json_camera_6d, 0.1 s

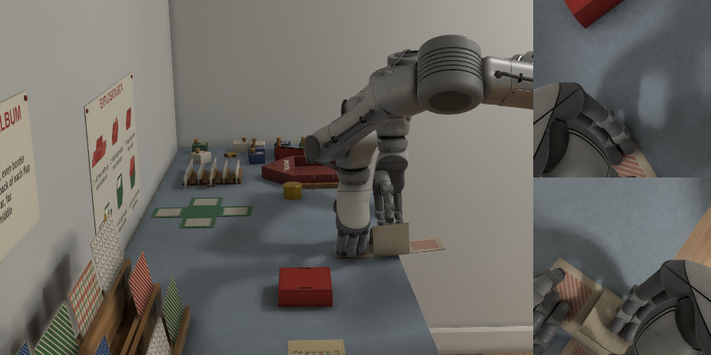R 254 90 1659, 3 87 -50, 1 50 87, 21, tips 15 32 134, 25 68 136, 6 69 135, -11 70 131. L 162 132 1664, 1 58 81, -4 -81 58, 20, tips 16 -32 134, 25 -70 135, 7 -67 135, -11 -70 131. Base. Camera 591, -3 -97 -26
{"right": {"position": [0.254, 0.090, 1.659], "rotation": [-0.999, 0.034, -0.003, 0.015, 0.498, 0.867], "gripper": 0.021, "thumb": [0.015, 0.032, 0.134], "index": [0.025, 0.068, 0.136], "middle": [0.006, 0.069, 0.135], "ring": [-0.011, 0.070, 0.131]}, "left": {"position": [0.162, 0.132, 1.664], "rotation": [-0.999, 0.038, -0.014, -0.039, -0.813, 0.580], "gripper": 0.020, "thumb": [0.016, -0.032, 0.134], "index": [0.025, -0.070, 0.135], "middle": [0.007, -0.067, 0.135], "ring": [-0.011, -0.070, 0.131]}, "base": [0.000, 0.000, 0.000]}

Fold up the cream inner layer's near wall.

{"right": {"position": [0.254, 0.106, 1.656], "rotation": [-0.999, 0.032, -0.002, 0.014, 0.501, 0.866], "gripper": 0.021, "thumb": [0.016, 0.032, 0.135], "index": [0.025, 0.069, 0.136], "middle": [0.006, 0.068, 0.135], "ring": [-0.011, 0.069, 0.131]}, "left": {"position": [0.162, 0.138, 1.667], "rotation": [-0.999, 0.036, -0.012, -0.037, -0.821, 0.570], "gripper": 0.029, "thumb": [0.015, -0.031, 0.134], "index": [0.025, -0.071, 0.136], "middle": [0.007, -0.084, 0.139], "ring": [-0.011, -0.070, 0.131]}, "base": [0.000, 0.000, 0.000]}
